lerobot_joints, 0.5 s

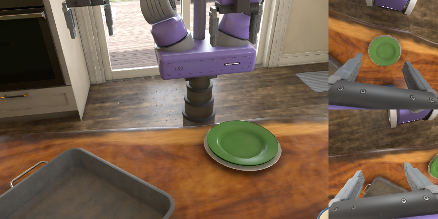R joints 17 -4 -7 108 -20 70 -18, 313 -391 325, 0 0 -100, 0 100 0, 94. L joints -32 31 0 89 -18 71 40, 429 -17 309, 0 0 -100, 0 100 0, 94. Torso joints 210. Camera 1096 -264 550, -83 7 -55, 11 99 -5
{"right_j1.pos": 17.0, "right_j2.pos": -4.3, "right_j3.pos": -6.5, "right_j4.pos": 107.6, "right_j5.pos": -20.1, "right_j6.pos": 69.5, "right_j7.pos": -17.6, "right_grip.pos": 100, "left_j1.pos": -32.0, "left_j2.pos": 31.4, "left_j3.pos": 0.5, "left_j4.pos": 89.3, "left_j5.pos": -18.1, "left_j6.pos": 71.2, "left_j7.pos": 40.1, "left_grip.pos": 100, "t1.pos": 210.4}

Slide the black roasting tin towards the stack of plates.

{"right_j1.pos": 16.5, "right_j2.pos": -1.1, "right_j3.pos": -6.2, "right_j4.pos": 106.5, "right_j5.pos": -20.4, "right_j6.pos": 67.5, "right_j7.pos": -19.8, "right_grip.pos": 100, "left_j1.pos": -31.9, "left_j2.pos": 31.5, "left_j3.pos": 0.5, "left_j4.pos": 89.3, "left_j5.pos": -18.1, "left_j6.pos": 71.2, "left_j7.pos": 40.0, "left_grip.pos": 100, "t1.pos": 210.4}
